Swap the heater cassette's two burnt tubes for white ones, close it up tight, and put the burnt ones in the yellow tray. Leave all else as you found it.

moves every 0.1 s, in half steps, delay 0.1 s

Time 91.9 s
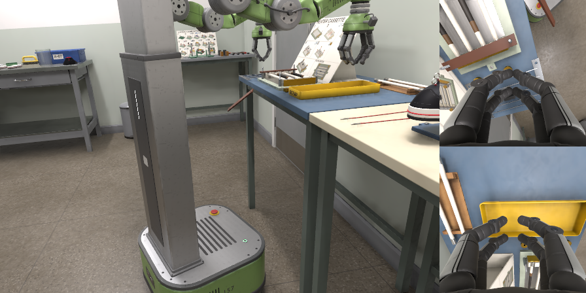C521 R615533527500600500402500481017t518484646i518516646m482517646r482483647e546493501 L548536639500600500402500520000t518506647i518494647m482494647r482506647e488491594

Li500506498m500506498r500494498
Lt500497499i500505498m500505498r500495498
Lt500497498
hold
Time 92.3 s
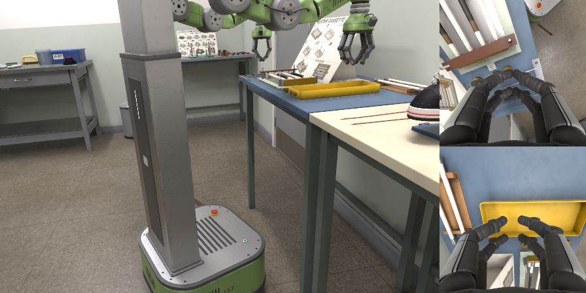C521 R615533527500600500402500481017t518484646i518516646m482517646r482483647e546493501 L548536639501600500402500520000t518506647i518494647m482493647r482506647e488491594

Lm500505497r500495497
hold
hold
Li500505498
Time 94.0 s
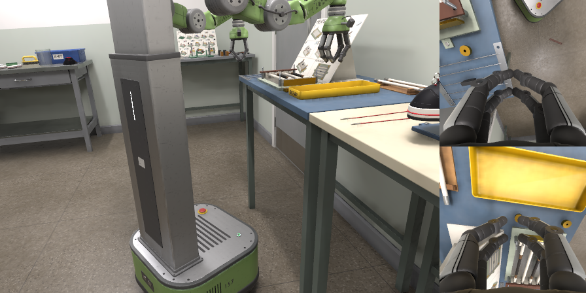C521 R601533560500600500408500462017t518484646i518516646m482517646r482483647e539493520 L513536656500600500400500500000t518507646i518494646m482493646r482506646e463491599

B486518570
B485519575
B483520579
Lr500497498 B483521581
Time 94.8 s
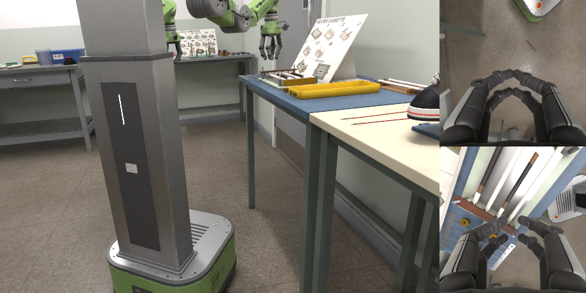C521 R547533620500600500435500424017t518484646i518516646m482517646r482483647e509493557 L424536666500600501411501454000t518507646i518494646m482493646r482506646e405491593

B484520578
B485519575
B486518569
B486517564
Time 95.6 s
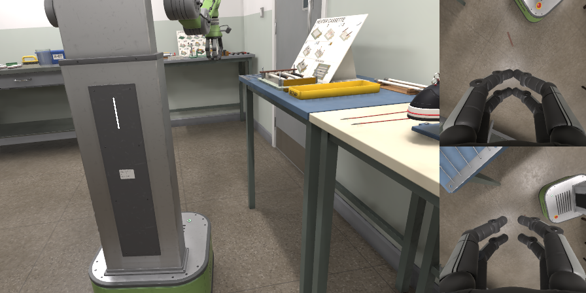C521 R486533646500600500468500405017t518484646i518516646m482517646r482483647e475493574 L355536644500600501435501424000t518507646i518494646m482493645r482506646e365491569

B495507527
B497505518
B498502509
L502498499
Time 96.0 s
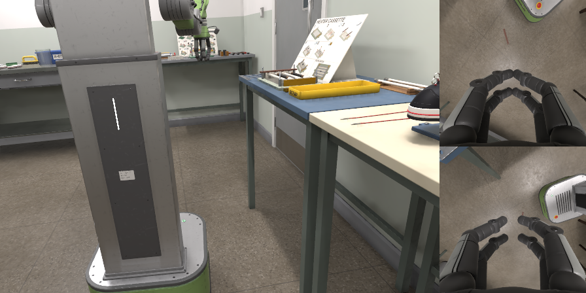C521 R475533648500600500474500404017t518484646i518516646m482517646r482483647e469493575 L345536638500600501439501421000t518507646i518494646m482493645r482506646e360491564

hold
hold
hold
Lm500504499
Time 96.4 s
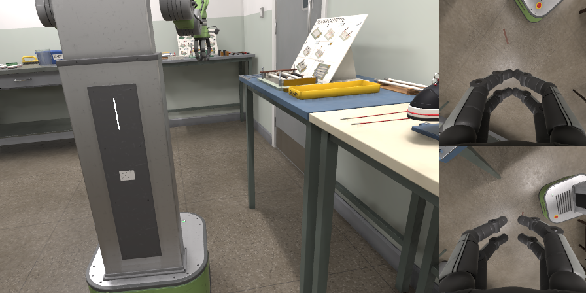C521 R476533649500600500474500404017t518484646i518516646m482517646r482483647e469493575 L346536638500600501439500421000t518507646i518494646m482493645r482506646e360491564

hold
hold
hold
hold
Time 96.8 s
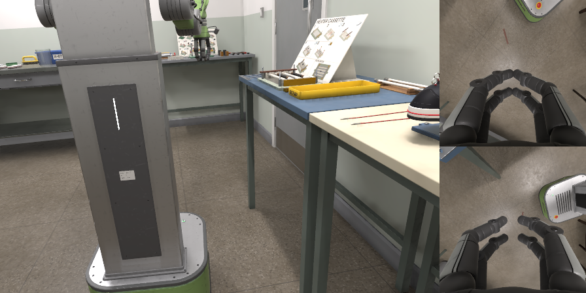C521 R476533648500600500474500404017t518484646i518516646m482517646r482483647e469493575 L345536638500600501439500421000t518507646i518494646m482493646r482506646e360491564

Lt500503501i500498501m500498501r500502501
Lt500521506i500478507m500480506r500520506
Lt500549506i500456507m500451506r500549506
Lt500557501i500449503m500448503r500553503
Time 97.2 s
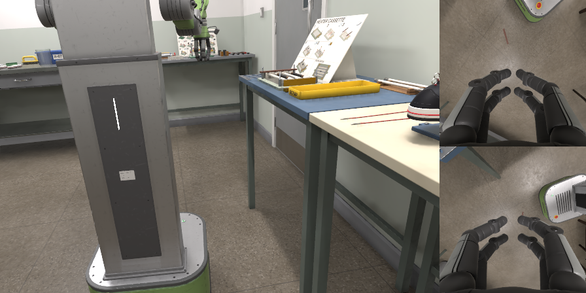C521 R476533648500600500474500404017t518484646i518516646m482517646r482483647e469493575 L345536638500600501439500421038t518529652i518475652m482474652r482525652e360491564

Li500451495m500458497r500542498
Lt500524494i500468493m500471493r500530493
Lt500512496r500517495
Lt500507497i500494497
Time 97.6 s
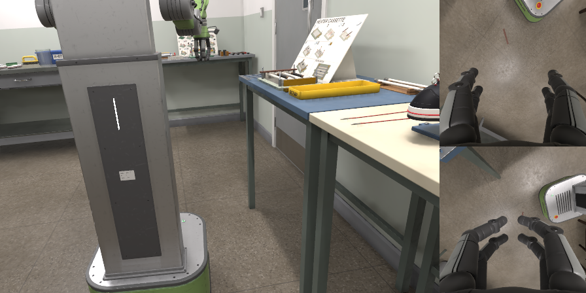C521 R476533648500600500474500404017t518484646i518516646m482517646r482483647e469493575 L345536638500600501439500421126t518574648i518427648m482428648r482572648e360491564

Lt500500499i500499499m500498499r500502499
L512510499500498500500t500492500i500506500m500506500r500494500
L529528498500496500500t500487500i500512500m500512500r500488500
L546548498500492500500t500488499m500511499
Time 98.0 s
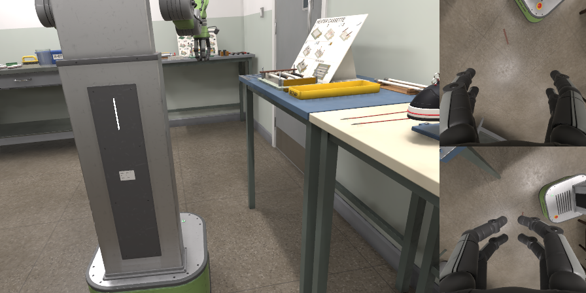C521 R476533648500600500474500404017t518484646i518516646m482517646r482483647e469493575 L348539638500600500440500420119t518568647i518432648m482432647r482568648e361492563

L560562500500488500500t500491499i500509499m500510499r500491499
L567570499500484500500t500494500i500510499m500511500r500490499
L570572500502482499500t500495500i500511499m500512500r500490499
L570572500502482499500t500495500i500511500m500512500r500489500
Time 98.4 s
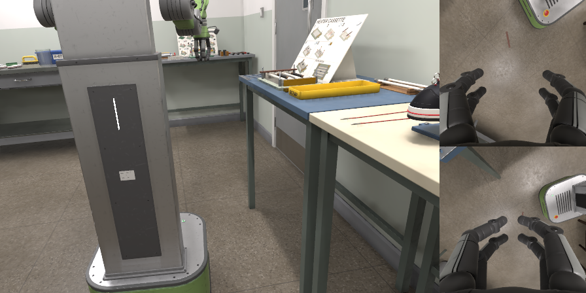C521 R476533648500600500474500404017t518484646i518516646m482517646r482483647e469493575 L362554638500600500450500414096t518557647i518446646m482446647r482555647e365498561

L568572501502482499500t500494500i500512497m500512497r500488498
L567570499502482499500t500493500i500513493m500512492r500487494
L564568499502482499500t500492500i500513488m500513486r500487489
L554556499502486499500t500491498i500513487m500512487r500487486
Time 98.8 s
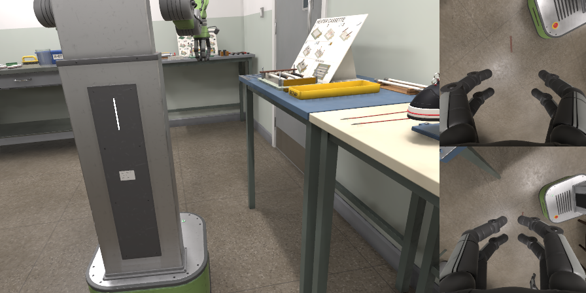C521 R476533648500600500474500404017t518484646i518516646m482517646r482483647e469493575 L376569639500600499462499408071t518549647i518462640m482463639r482539641e370501562

L542542499502492499500t500491495i500511491m500511492r500489490
L526524501502496499500t500491491i500509495m500509496r500490494
Lt500490488i500502498m500503499r500498498
Lt500488489i500504500m500503500r500496500
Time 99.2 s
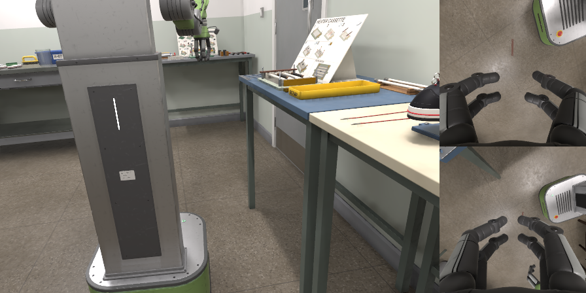C521 R476533648500600500474500404017t518484646i518516646m482517646r482483647e469493575 L383576639500600500465499406047t518536638i518473630m482474631r482527630e372502563

Lt500490493i500502500r500498500
Lt500493497
Lt500504503i500502499m500503499r500498499
R499500498 L499502498t500507503i500501500m500500499r500499500
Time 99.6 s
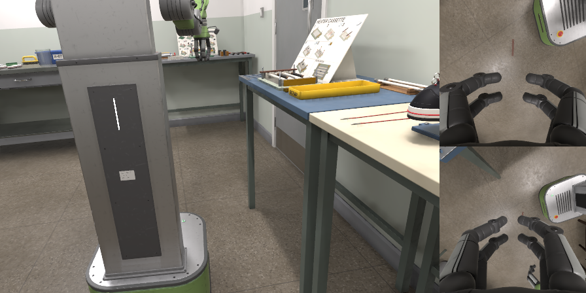C521 R476533648500600500474500404017t518484646i518516646m482517646r482483647e469493575 L382575639500600500465500406036t518527632i518475630m482476631r482525630e372502563

R499506498e500508503 L500506497t500500499e500512500
R499512498e500514503 L500512497t500497497m500499500e500518500
R500518497e500520503 L499518498e501524502
R500524497e501526502 L499524498t500498499e500526503
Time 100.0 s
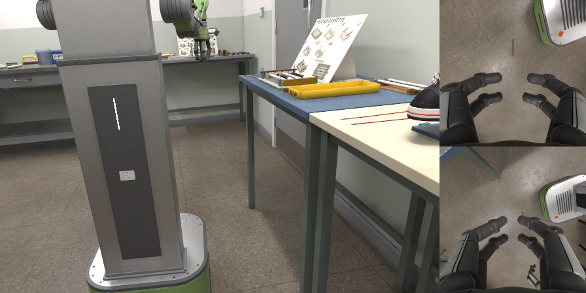C521 R476536648500600500474500404017t518484646i518516646m482517646r482483647e469496575 L383578639500600500465500406037t518528631i518476631m482476630r482524631e372506563

R500532497e500534503 L499532498t500496499i500502499m500502499r500498499e500534503
R499538498e500540503 L499538498t500493498i500508497m500507497r500492497e500540503
R499544498e500546503 L499544498t500498500i500499500m500500501r500501500e500544503
R499548498e500548503 L499548498t500500501r500502501e500546503
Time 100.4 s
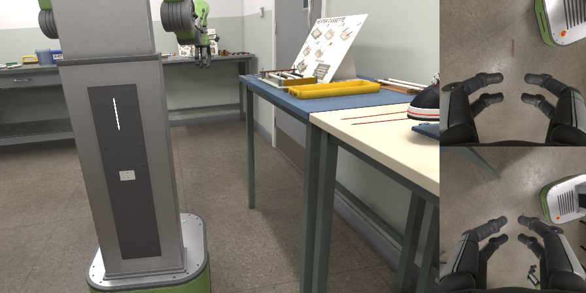C521 R476544648500600500474500404017t518484646i518516646m482517646r482483647e469504575 L382587639500600500465500406027t518523629i518480629m482479629r482520629e372514563

R499552498e500552500 L499554498m500496502e500548503
R499554498e500552500 L500556500i500498501e500548503
R500550497e500550500 L500552497e501548502
R500544497e501546502 L500544497e500546500
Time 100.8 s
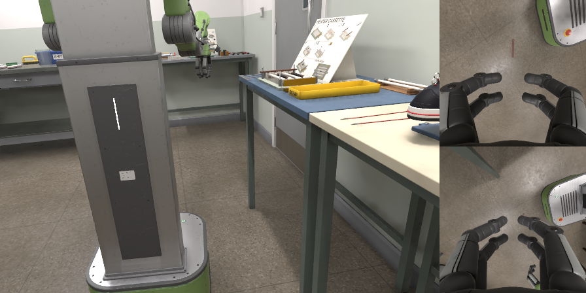C521 R476556648500600500474500404017t518484646i518516646m482517646r482483647e469515575 L382599639500600500465500406033t518525631i518475631m482476631r482524630e372525563

R500544497e500546503 L500542497e500544500
R499544498e500546503 L499544498e501544502
R499542498e500544503 L499544498e500546503
R499542498e500544503 L499544498e501546502
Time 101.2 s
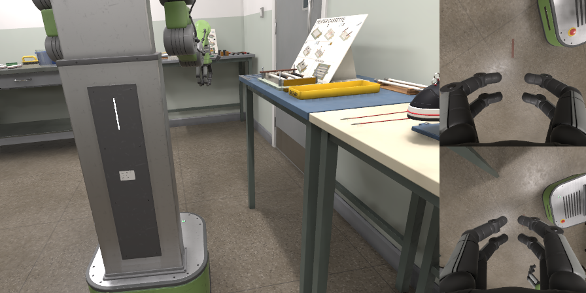C521 R476566648500600500474500404017t518484646i518516646m482517646r482483647e469525575 L382609639500600500465500406033t518525631i518475631m482475631r482524630e372534563

R499544498e501546502 L499544498e501544502
R499542498e500544503 L500542497e500544500
R500542497e501544502 L500540500e501544502
R500544497e500546500 L499544498e500544503
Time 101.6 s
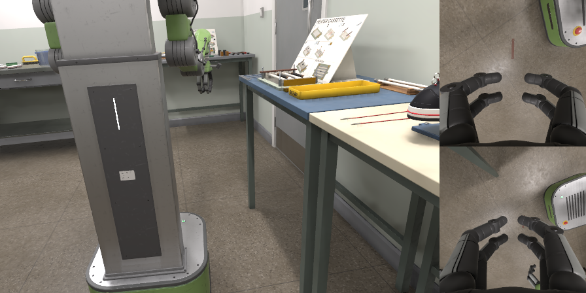C521 R476575648500600500474500404017t518484646i518516646m482517646r482483647e469535575 L383618639500600500465500406033t518525631i518475631m482475631r482524630e372544563

R499542498e500544503 L499544498e501544502
R499542498e500544503 L500544497e500544500
R499540498e500542503 L500540500e501544502
R500542497e501544502 L499542498e501544502
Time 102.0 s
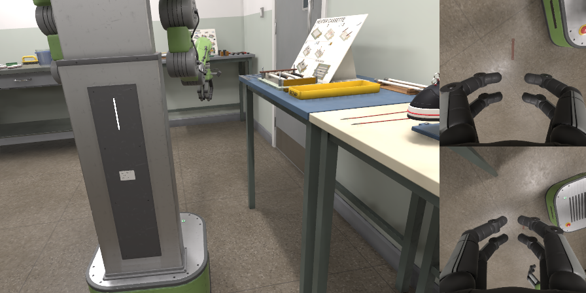C521 R476585648500600500474500404017t518484646i518516646m482517646r482483647e469544575 L382628639500600500465500406033t518525631i518475631m482475631r482524630e372554563

R499540498e501544502 L499540498e500542500
R499544498e501544502 L500544497e501542502
R499542498e500542503 L500542500e501542502
R500542497e501542502 L500542500e500542503
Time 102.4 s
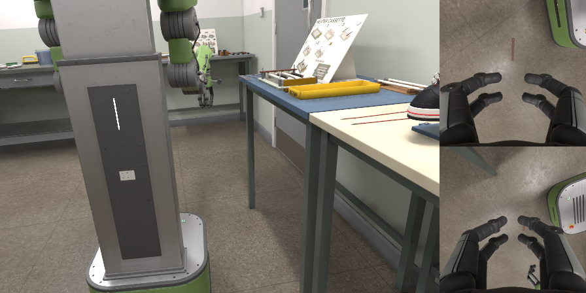C521 R476595648500600500473500404017t518484646i518516646m482517646r482483647e469554575 L382637639500600500465500406033t518525631i518475631m482475631r482524630e372563563

R502538499e501542502 L499538498e500542500
R499540498e500542503 L500540497e500542500
R499542498e500542503 L499542498e501542502
R499538498e500540503 L500540500e501540502
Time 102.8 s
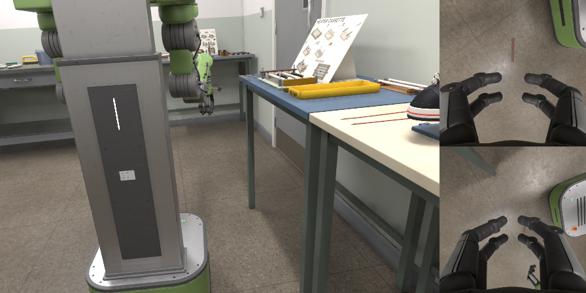C521 R476604648500600500474500404017t518484646i518516646m482517646r482483647e469563575 L382646639500600500465500406033t518525631i518475631m482475631r482524630e372572563

R499538498e501540502 L500538500e501540502
R500538500e501540502 L499538498e500540500
R500538497e501540502 L499540498e500540500
R500538497e501542502 L499540498e500540500
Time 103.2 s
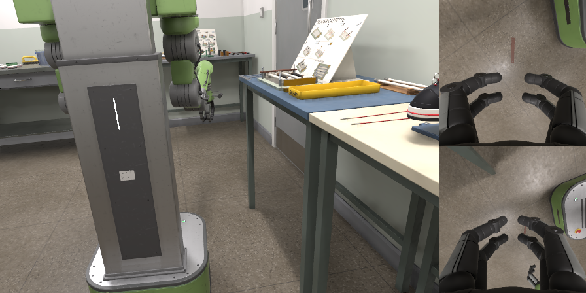C521 R476612648500600500474500404017t518484646i518516646m482517646r482483647e469572575 L382655639500600500465500406033t518525631i518475631m482475631r482524630e372581563

R499540498e501542502 L502540499e501542502
R500540500e500540503 L502540499e500542500
R499540498e500540503 L500540500e500540500
R499538498e500540500 L499538498e500540500
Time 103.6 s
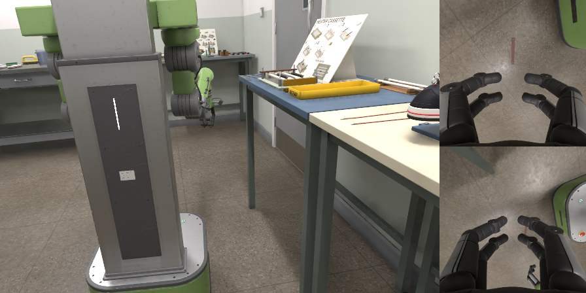C521 R476621648500600500474500404017t518484646i518516646m482517646r482483647e469581575 L383664639500600500465500406033t518525631i518475631m482475631r482524630e372590563

R499536498e501540502 L499536498e500540500
R502536499e500540503 L499536498e500540500
R502534499e501538502 L500534500e500538500
R499528498e500532503 L500528500e500536500
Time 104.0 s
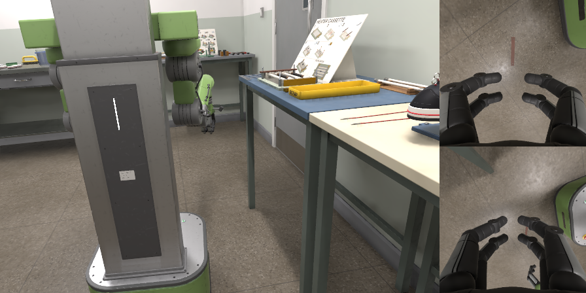C521 R476629648500600500474500404017t518484646i518516646m482517646r482483647e469589575 L382672639500600500465500406033t518525631i518475631m482475631r482524630e372599563

R499520498e500524503 L500520500e500528500
R499514498e500516503 L499514498e500516500
R499508498e501508502 L499508498e500508500
R499502498
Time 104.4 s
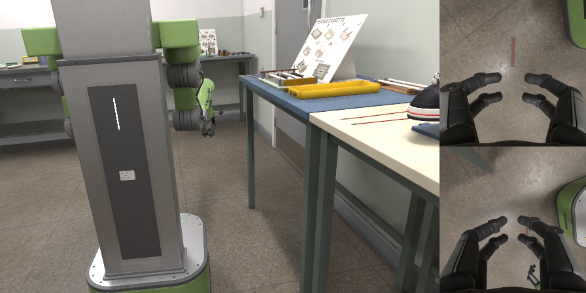C521 R476633648500600500473500404017t518484646i518516646m482517646r482483647e469593575 L382675639500600500465500406033t518525631i518475631m482475631r482524630e372603563

hold
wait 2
R500500500e501504502 L500502500e500500500
R500506500e501508502 L500508500e500506500
R500514497e500516500 L500514497e500514500
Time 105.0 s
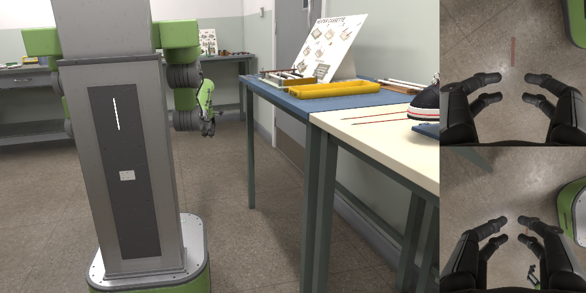C521 R476633648500600500474500404017t518484646i518516646m482517646r482483647e469593575 L382676639500600500465500406033t518525631i518475631m482475631r482524630e372603563

R500524497e500524500 L500522497e500524500
R499530498e500530500 L500530500e500530500
R499538498e500536500 L500538500e500534503
R499542498e500540500 L500542500e500536503
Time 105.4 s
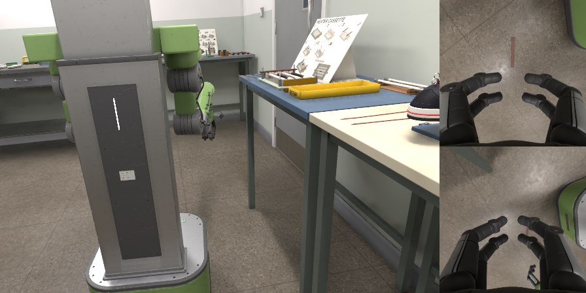C521 R476639648500600500474500404017t518484646i518516646m482517646r482483647e469600575 L382682639500600500465500406033t518525631i518475631m482475631r482524630e372609563

R500540500e501542502 L500540500e500538500
R500538500e500542503 L499538498e500538500
R500536500e500540500 L499538498e500538500
R500538497e500538500 L500538500e500538500
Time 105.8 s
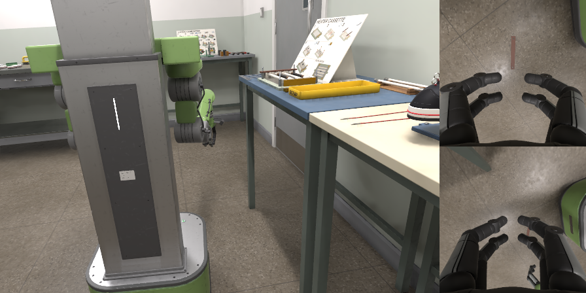C521 R476648648500600500474500404017t518484646i518516646m482517646r482483647e469609575 L382691639500600500465500406033t518525631i518475631m482475631r482524630e372618563

R500538497e500538500 L500538500e501538502
R500536500e501538502 L500538500e500538500
R500534500e500538503 L499536498e500538500
R499534498e500538500 L499534498e500538500
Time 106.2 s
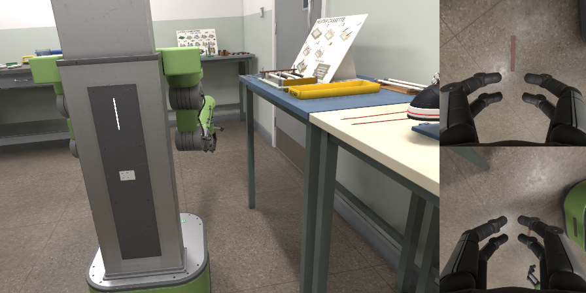C521 R476656648500600500474500404017t518484646i518516646m482517646r482483647e469617575 L382699639500600500465500406033t518525631i518475631m482475631r482524630e372626563

R499536498e500538500 L500536500e500538500
R499540498e500540500 L502540499e500538500
R500536500e501538502 L502536499e500538500
R500534500e501536502 L499534498e500538500
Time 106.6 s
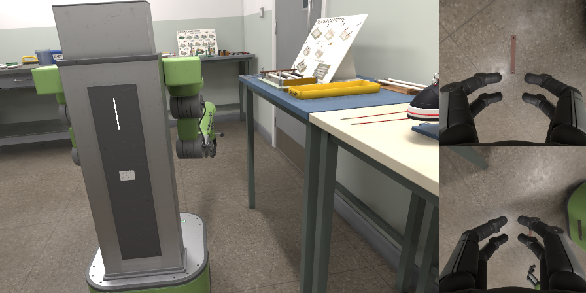C521 R476665648500600500473500404017t518484646i518516646m482517646r482483647e469625575 L383708639500600500465500406033t518525631i518475631m482475631r482524630e372634563

R500534500e500538500 L499536498e500538500
R500538497e500540500 L500538500e500538500
R499538498e500540500 L500538500e501538502
R499538498e500538500 L500538500e500538500
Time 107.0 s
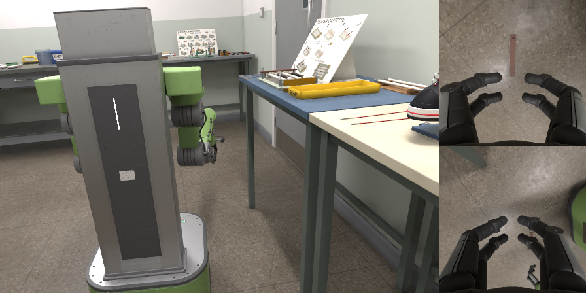C521 R476673648500600500474500404017t518484646i518516646m482517646r482483647e469633575 L382715639500600500465500406033t518525631i518475631m482475631r482524630e372643563

R500536500e501538502 L500538500e500538500
R500536500e501538502 L500536500e500538500
R500536500e501538502 L499536498e500538500
R499534498e500536500 L499534498e500536500
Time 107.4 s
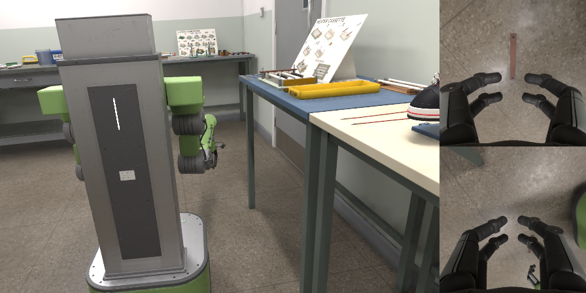C521 R476681648500600500474500404017t518484646i518516646m482517646r482483647e469642575 L382724639500600500465500406033t518525631i518475631m482475631r482524630e372651563

R500534497e500536500 L500534500e500536500
R500536500e500538500 L500536500e500536500
R500536500e501538502 L500536500e500536500
R500534500e501538502 L500536500e500536500
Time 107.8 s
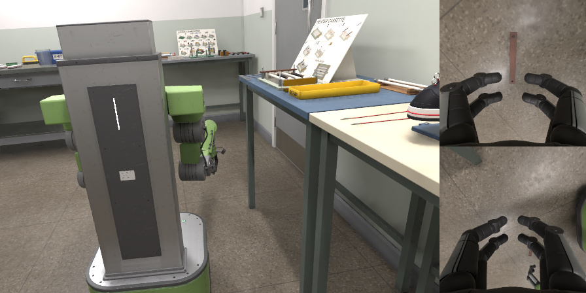C521 R476689648500600500473500404017t518484646i518516646m482517646r482483647e469650575 L382732639500600500465500406033t518525631i518475631m482475631r482524630e372659563

R500534500e500536500 L500536500e500536500
R499534498e500536500 L500534500e500536500
R499534498e500536500 L500534500e500536500
R500534500e500536500 L500534500e500536500
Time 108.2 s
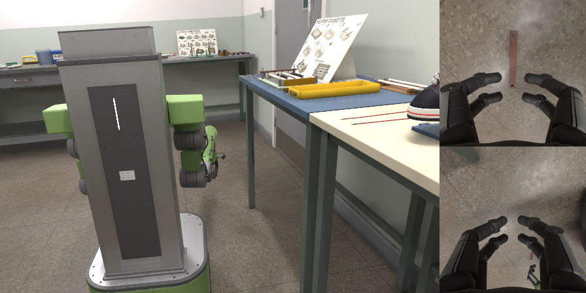C521 R476697648500600500474500404017t518484646i518516646m482517646r482483647e469657575 L382740639500600500465500406033t518525631i518475631m482475631r482524630e372667563

R500534500e500536500 L500534500e500536500
R502534499e500536500 L500534500e500536500
R500532497e500534500 L500532500e500536500
R499524498e501530502 L500526500e499532498
